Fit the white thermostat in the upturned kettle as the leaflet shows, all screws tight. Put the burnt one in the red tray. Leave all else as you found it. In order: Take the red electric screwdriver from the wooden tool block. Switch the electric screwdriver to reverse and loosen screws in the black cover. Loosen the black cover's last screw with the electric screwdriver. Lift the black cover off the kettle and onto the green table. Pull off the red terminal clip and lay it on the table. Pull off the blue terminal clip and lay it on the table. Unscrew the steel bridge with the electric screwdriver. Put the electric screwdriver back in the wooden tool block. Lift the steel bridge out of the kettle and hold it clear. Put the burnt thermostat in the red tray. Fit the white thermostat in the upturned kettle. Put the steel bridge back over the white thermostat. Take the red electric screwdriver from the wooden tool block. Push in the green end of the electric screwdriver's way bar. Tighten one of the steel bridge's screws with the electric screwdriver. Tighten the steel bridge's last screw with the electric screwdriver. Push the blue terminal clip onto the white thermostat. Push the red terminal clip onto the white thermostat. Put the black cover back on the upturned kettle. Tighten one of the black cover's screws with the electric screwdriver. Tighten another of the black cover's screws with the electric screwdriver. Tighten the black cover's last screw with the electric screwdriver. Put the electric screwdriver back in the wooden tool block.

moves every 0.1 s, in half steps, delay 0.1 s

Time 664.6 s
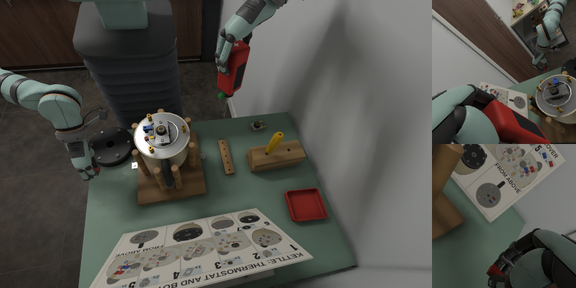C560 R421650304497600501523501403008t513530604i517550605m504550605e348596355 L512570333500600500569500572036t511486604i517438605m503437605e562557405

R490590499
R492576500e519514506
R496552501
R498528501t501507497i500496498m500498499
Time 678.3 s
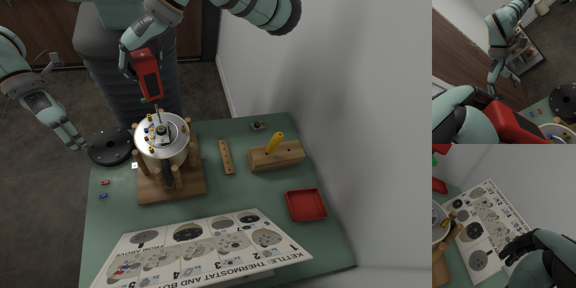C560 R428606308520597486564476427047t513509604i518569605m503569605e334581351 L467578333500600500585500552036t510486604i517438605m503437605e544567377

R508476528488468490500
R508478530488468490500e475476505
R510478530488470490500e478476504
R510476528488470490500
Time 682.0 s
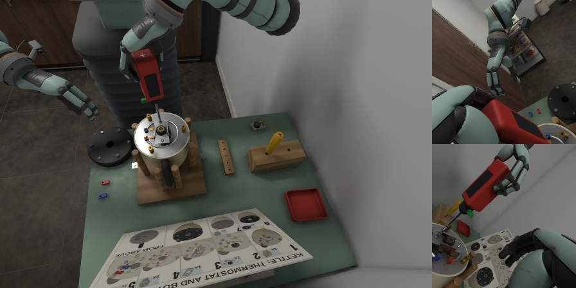C560 R433598319539591483583458463047t513509604i518569605m503569605e326573352 L467580334500600500585500552036t510486604i517438605m503437605e544568378

hold
hold
hold
hold
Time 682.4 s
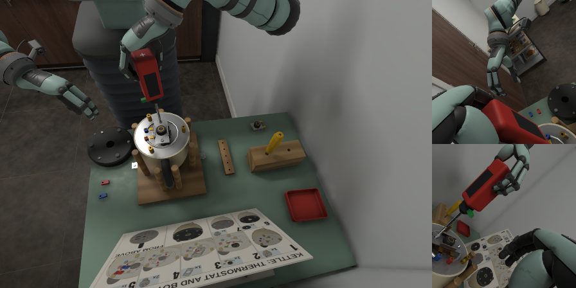C560 R432598319539591483583458463047t513509604i518569605m503569605e325573352 L467580334500600500585500552036t511486604i518438605m504437605e544568378

hold
hold
hold
hold
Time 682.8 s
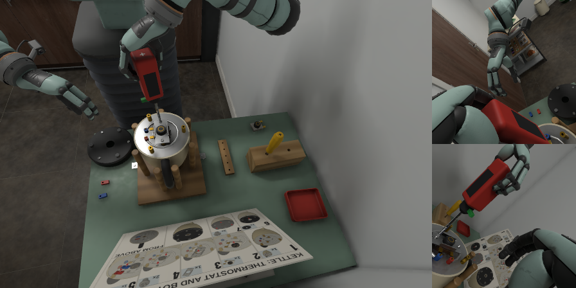C560 R433598319539591483583458463047t513509604i518569605m503569605e325573352 L467580334500600500585500552036t511486604i518438605m504437605e544568378

L502512501
hold
hold
L501512502
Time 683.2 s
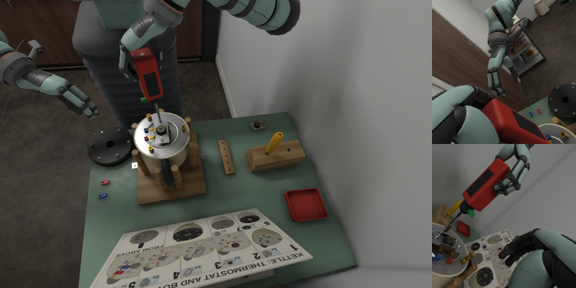C560 R433598319539591483583458463047t513509604i518569605m503569605e325573352 L467579334500600500585500552036t511486604i518438605m504437605e544568378

hold
hold
L504512501
hold
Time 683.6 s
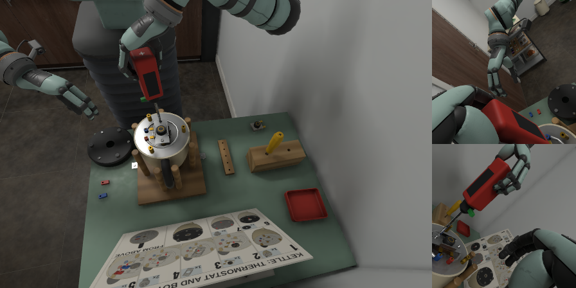C560 R433598319539591483583458463047t513509604i518569605m503569605e325573352 L467579334500600499585500552036t511486604i518438605m504437605e544568378

hold
hold
hold
hold
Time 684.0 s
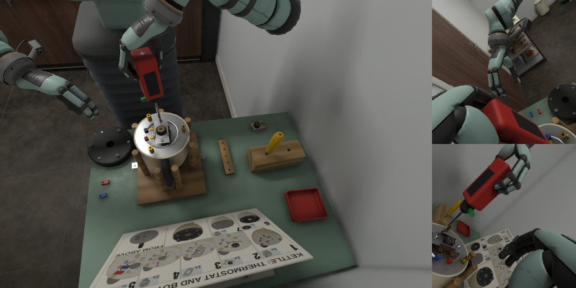C560 R433598319539591483583458463047t513509604i518569605m503569605e325573352 L467579334500600499585500552036t511486604i518438605m504437605e544568378

hold
L502512501
L502510501
L501504502
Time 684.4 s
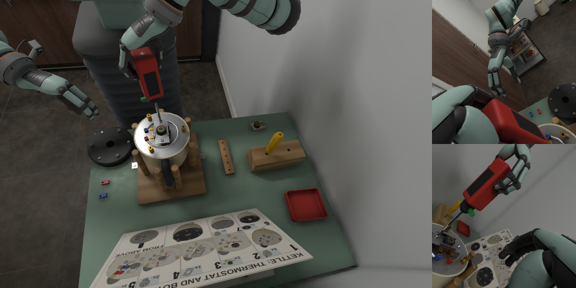C560 R433598319539591483583458463047t513509604i518569605m503569605e325573352 L467579334500600500585500552036t511486604i518438605m504437605e544568378

L501496502
L501496502
hold
hold
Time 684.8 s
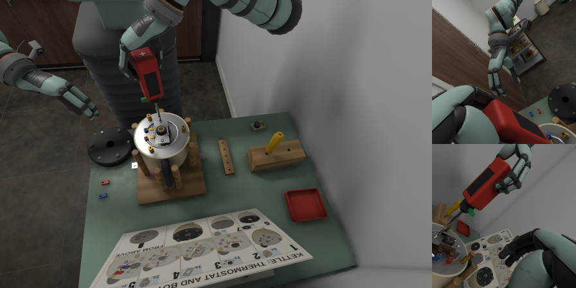C560 R433598318539591483583458463047t513509604i518569605m503569605e325573352 L467579334500600500585500552036t511486604i518438605m504437605e544567378

hold
hold
hold
hold
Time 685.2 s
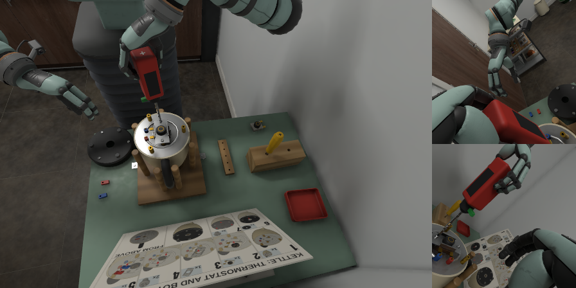C560 R433598319539591483583458463047t513509604i518569605m503569605e325573353 L467579334500600500585500552036t512486604i518438605m504437605e544567378

L499488502
L501478498
L506474479
L511478457502500501500
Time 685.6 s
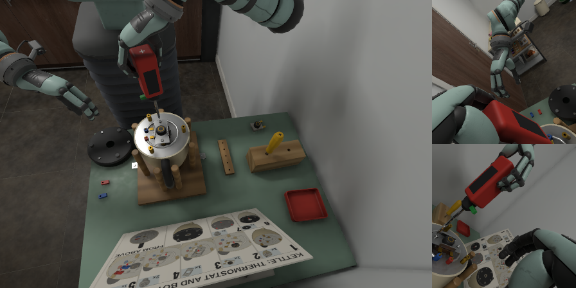C560 R433598319539591483583458463047t513509604i518569605m503569605e325573353 L468576333500600500585500552036t512486604i518438605m504437606e544565377

L512488439t503466489
L514496433e474508475
L509508455e481518488
L503518482
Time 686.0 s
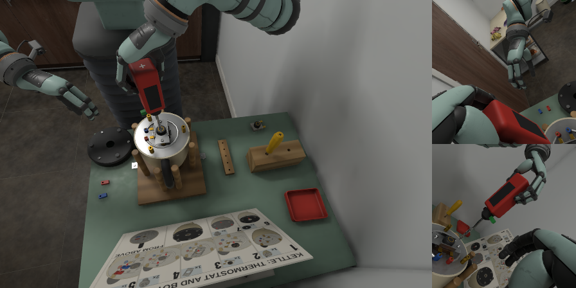C560 R433598318539591483583458463047t513509604i518569605m503569605e325573353 L470575320500600502585499552036t511486604i518438605m504437606e540564373

L501510498
L501500504
hold
hold
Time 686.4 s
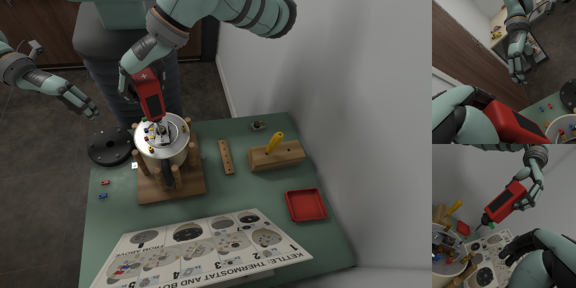C560 R433598319539591483583458463047t513509604i518569605m503569605e325573353 L471578318500600501585500552036t511486604i518438605m504437606e539566372

hold
R499498502 L499498498
L499502496
L501504498
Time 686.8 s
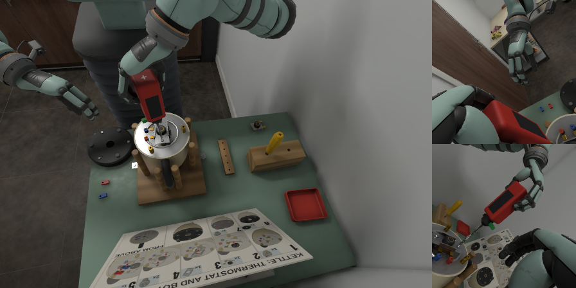C560 R433598319539591483583458463047t513509604i518569605m503569605e325573353 L471578318500600501585500552036t511486604i518438605m504437606e539566372

L499504502
hold
hold
hold
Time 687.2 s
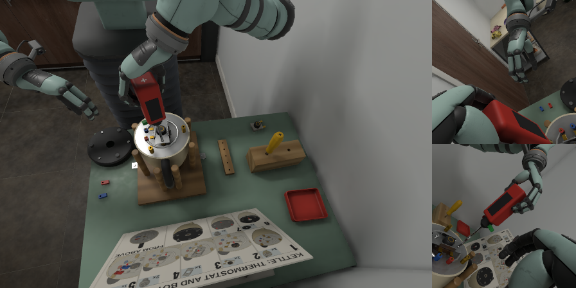C560 R433598319539591483583458463047t513509604i518569605m503569605e325573353 L471579317500600501585500552036t511486604i518438605m504437606e539567372

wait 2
L501506502t502466488m500513495
L501514504
L501514504
hold
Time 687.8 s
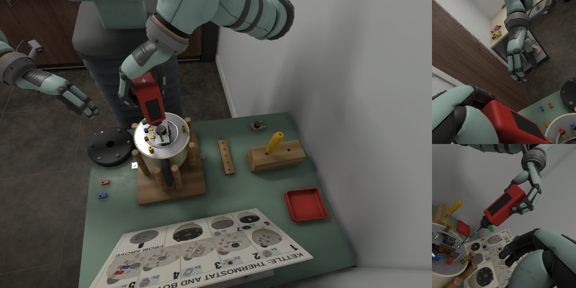C560 R432598319539591483583458463047t513509604i518569605m503569605e325573353 L471580318500600501585500552036t507486604i518439605m504437605e539568373

L502512499502500501500t508467490
hold
hold
hold
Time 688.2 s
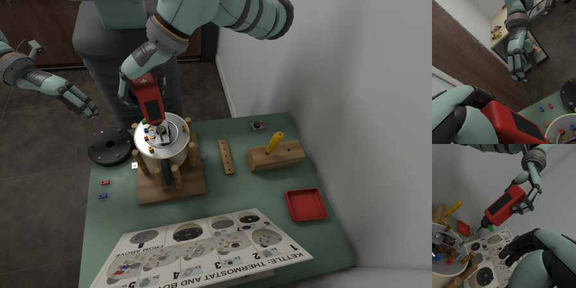C560 R432598319539591483583458463047t513509604i518569605m503569605e325573353 L471580317499600501585500552036t508486604i518439605m504437605e539568373

hold
L501512502
hold
hold
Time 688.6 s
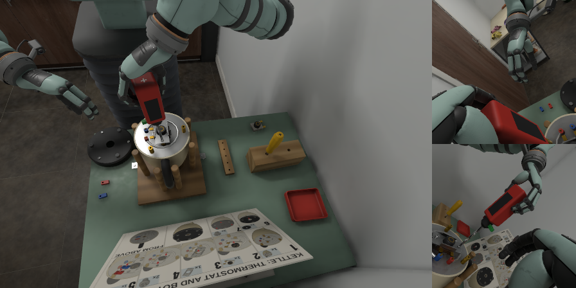C560 R432598319539591483583458463047t513509604i518569605m503569605e325573353 L470580318499600501585500552036t508486604i518439605m504437605e539568373

hold
hold
hold
hold
